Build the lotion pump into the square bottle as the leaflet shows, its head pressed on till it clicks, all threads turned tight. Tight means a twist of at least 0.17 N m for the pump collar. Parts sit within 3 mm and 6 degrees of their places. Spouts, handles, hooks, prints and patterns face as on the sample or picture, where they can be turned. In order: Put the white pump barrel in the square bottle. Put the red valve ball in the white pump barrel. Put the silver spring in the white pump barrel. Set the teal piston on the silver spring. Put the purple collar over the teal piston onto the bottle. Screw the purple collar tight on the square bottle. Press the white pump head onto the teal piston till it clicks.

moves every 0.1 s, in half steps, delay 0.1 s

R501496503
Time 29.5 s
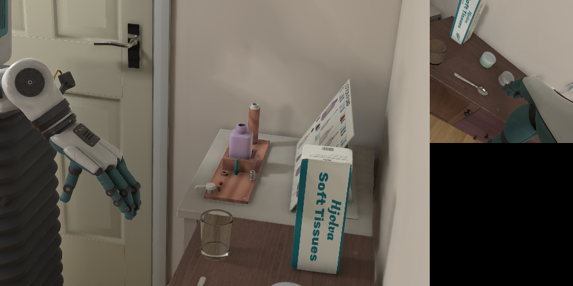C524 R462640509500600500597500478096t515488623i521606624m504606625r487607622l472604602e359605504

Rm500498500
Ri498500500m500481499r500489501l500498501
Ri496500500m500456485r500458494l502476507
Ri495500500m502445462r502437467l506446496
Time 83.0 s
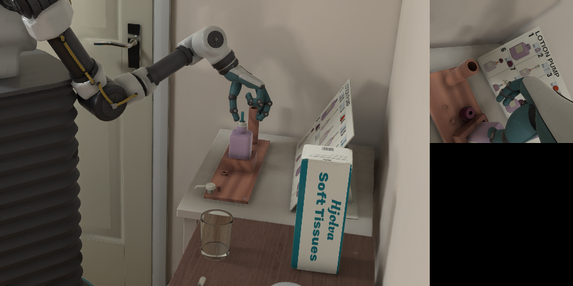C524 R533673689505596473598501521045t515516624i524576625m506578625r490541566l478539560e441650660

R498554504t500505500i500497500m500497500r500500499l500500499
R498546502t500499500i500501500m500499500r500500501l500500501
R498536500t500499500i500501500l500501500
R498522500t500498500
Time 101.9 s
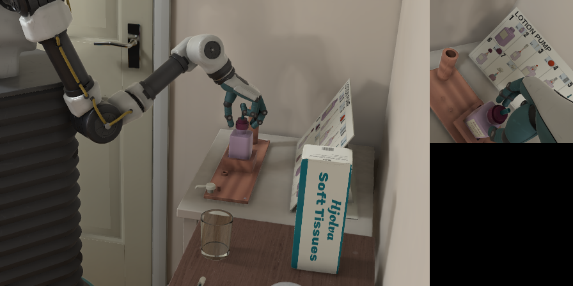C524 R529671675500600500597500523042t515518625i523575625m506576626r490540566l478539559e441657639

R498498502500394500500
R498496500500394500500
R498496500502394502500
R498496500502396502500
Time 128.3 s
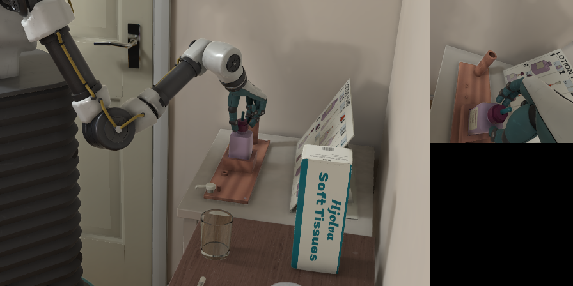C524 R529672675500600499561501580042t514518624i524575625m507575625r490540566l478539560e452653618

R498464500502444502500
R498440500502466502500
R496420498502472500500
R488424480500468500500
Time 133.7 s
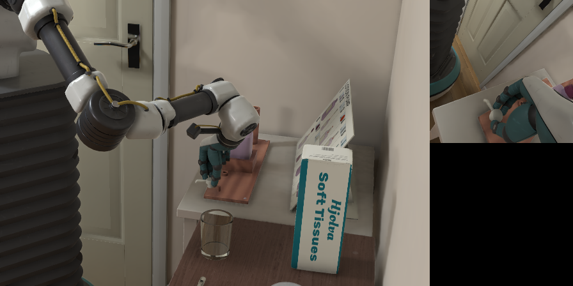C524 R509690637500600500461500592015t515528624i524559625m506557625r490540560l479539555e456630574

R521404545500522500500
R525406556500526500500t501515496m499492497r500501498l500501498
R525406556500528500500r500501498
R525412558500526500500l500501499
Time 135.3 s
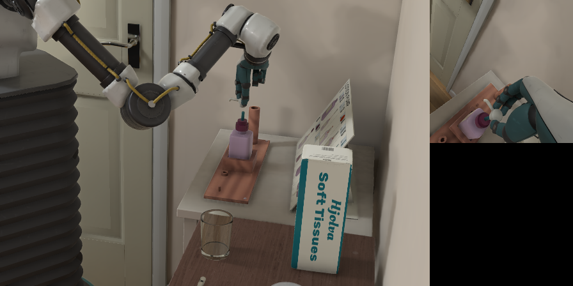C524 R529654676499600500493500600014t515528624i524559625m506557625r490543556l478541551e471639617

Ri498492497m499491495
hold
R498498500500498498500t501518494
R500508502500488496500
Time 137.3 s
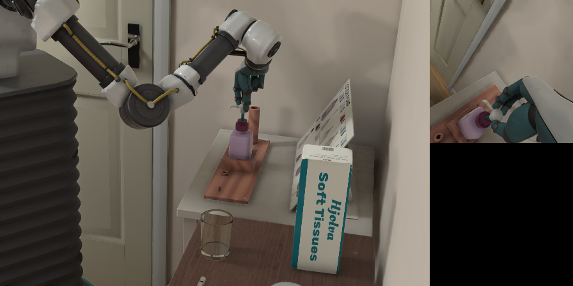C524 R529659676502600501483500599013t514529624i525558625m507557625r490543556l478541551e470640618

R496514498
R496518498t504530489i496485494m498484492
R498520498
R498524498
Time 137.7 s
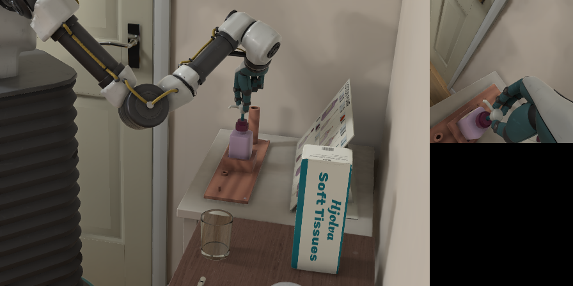C524 R529659676503600501483499599012t513530624i525558625m505556625r490543556l478541551e470640618

R498524500i497485494m504490495
R498524500
hold
hold
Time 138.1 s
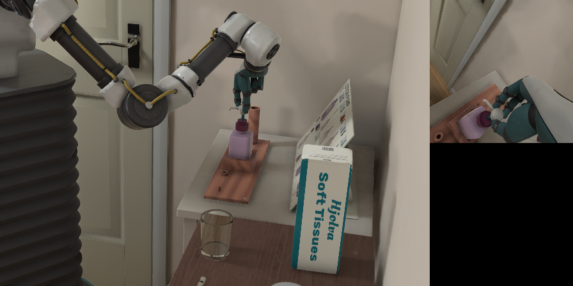C524 R529660676503600501483499599011t514530624i525559626m504553624r490543556l478541551e470640618

hold
hold
R498510500t503525491i496487495m500490495
R498504500t503523492i496488495m500491495
R498500500t503521493i496489496m501492496
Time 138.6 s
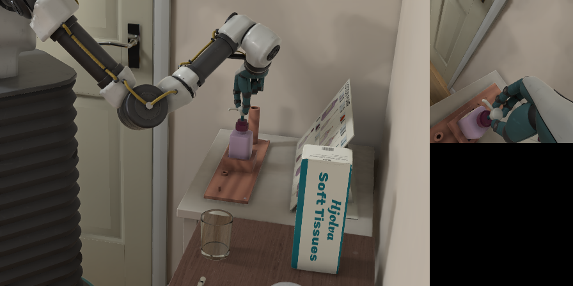C524 R529660676503600501483500599011t515530624i526559626m505554624r490543556l478541551e470640618

R496494500t502519494i496489496
R496488500t502518494i497489496m501492496
R496484501t501517495i497489496m500492496
Rt500517495i497490496
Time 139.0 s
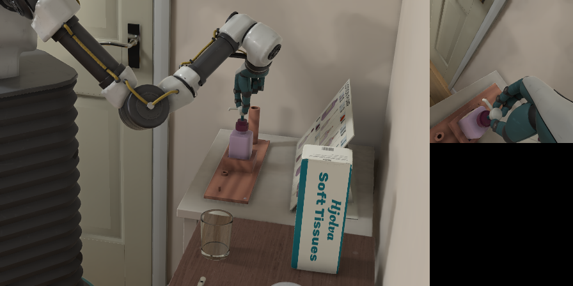C524 R529660676502600501483500599012t516530624i525560626m506555625r490543556l478541551e470640618

Rm500493496
R498492500i497490497
hold
Rt499516495i498490497
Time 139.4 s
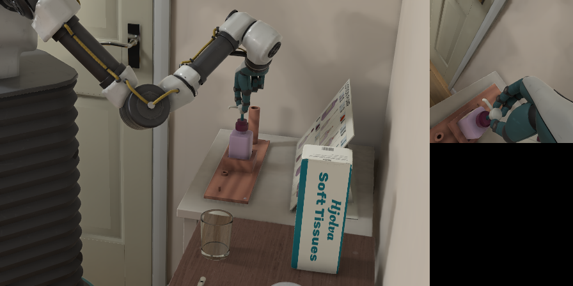C524 R529659676502600501483500599013t516530624i525561626m506555625r490543556l478541551e470640617

hold
hold
R498498502500502500500m499492496
R498502502500506500500
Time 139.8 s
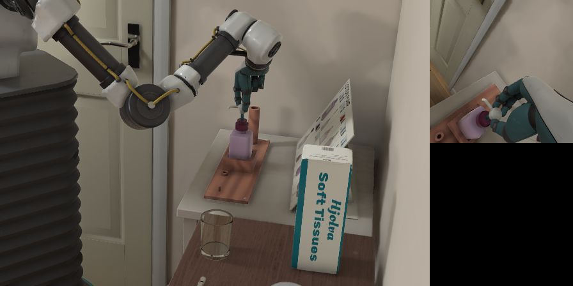C524 R529659676502600501483500599012t516530624i525560626m506555625r490543556l478541551e470640617

R496506500500508500500
R496510500500508498500
R498508500500506500500
R498502500500504500500
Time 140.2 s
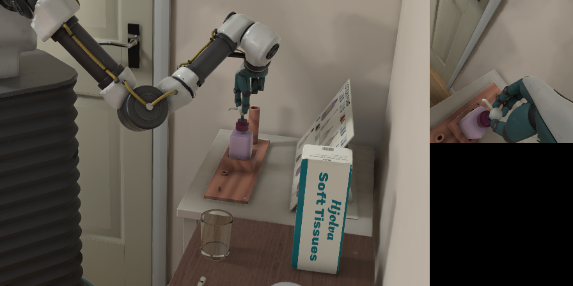C524 R529660676503600501488500599012t515530624i525560626m505555625r490543556l478541551e469641617

hold
Rt499515496i497491497
hold
Rt499510497i498494498m500494497
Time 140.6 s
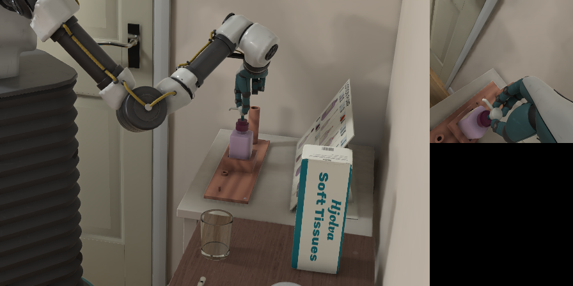C524 R529660676502600501490499599012t515530624i525560626m505555625r490543556l478541551e469641616

Rt500503499i500498499m500498499
Rt500499500i500501500m500501500
R496502501t500497500i500504500m500504500
Rt500495500i500507500m500507500
Rt500484500i500517499m500520500r500499504l501498503
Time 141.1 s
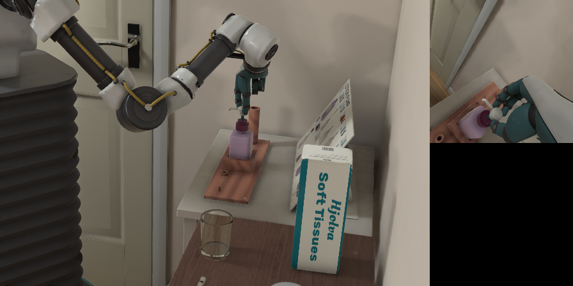C524 R529661676502600501490500599017t515528624i525563626m505557625r490543556l478541551e469641617

Rt500488500i499514499m501519500l501498505
Rt500494500i499508500m501512500r501497504l500499504
Rt500501500i499501500r500499505l500500502
Ri499499500r500499505l500500502
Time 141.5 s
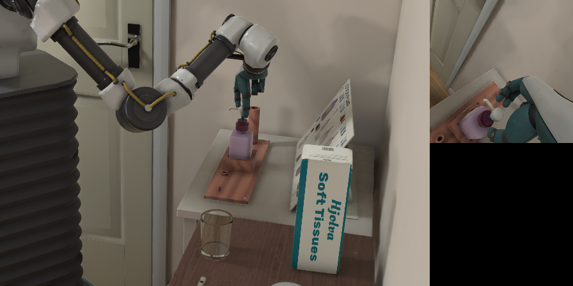C524 R529661676502600501489500599046t515516624i525577625m506576625r490541560l478540555e468641616

R498494500i499499500r500501503
R498480500r500500502l500500502
R496462498
R489442491r500500501l501500502
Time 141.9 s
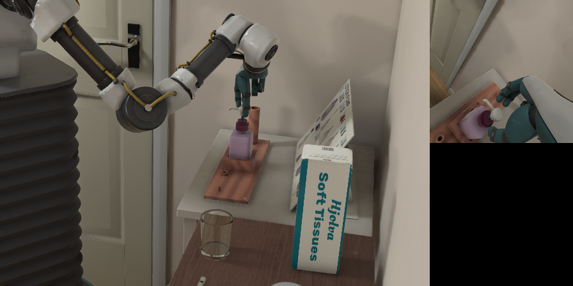C524 R529660676502600501489500599043t515518624i524576625m506576625r490540565l478540557e469641616

R482432482r500500501
R472434468
R466444464
R468458466
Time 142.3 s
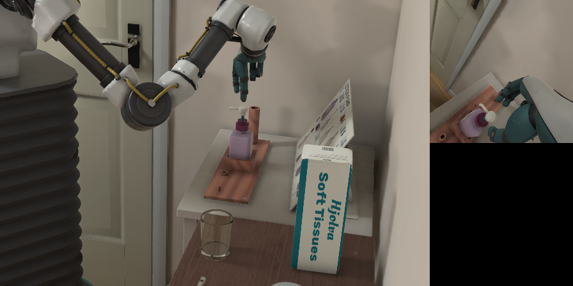C524 R525647671503600500489500599043t515518624i524576625m506576625r490540566l479540559e472635605

R476470479
R487484490
hold
hold
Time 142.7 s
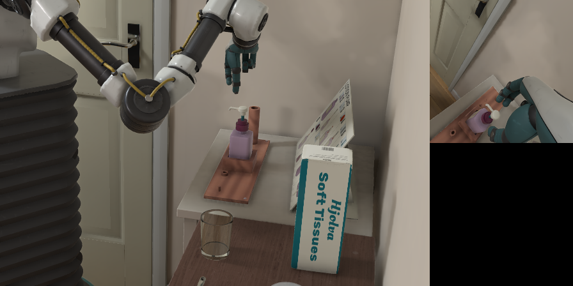C524 R521642667502600501489500599043t515518624i524576625m506576625r490540566l479540559e472632599

hold
hold
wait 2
R496496500
hold
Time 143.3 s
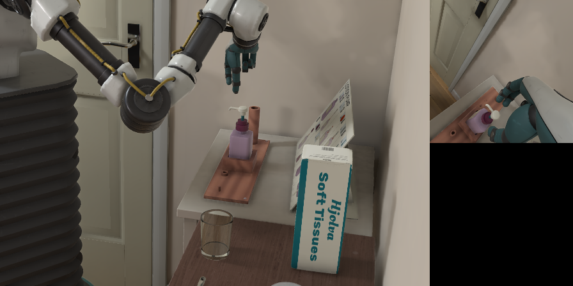C524 R521642667502600501489500599043t515518624i524576625m506576625r490540566l479540559e472632599

R498496500
R498496500
hold
hold
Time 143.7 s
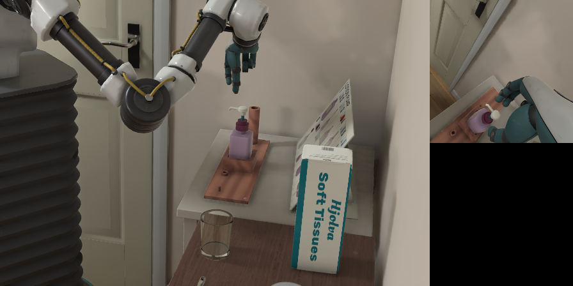C524 R521642667502600501489500599043t515518624i524576625m506576625r490540566l479540559e472632598

hold
hold
hold
hold
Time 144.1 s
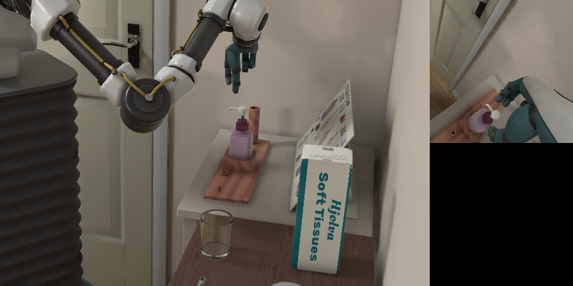C524 R521642667502600501489500599043t515518624i524576625m506576625r490540566l479540559e472632598

done
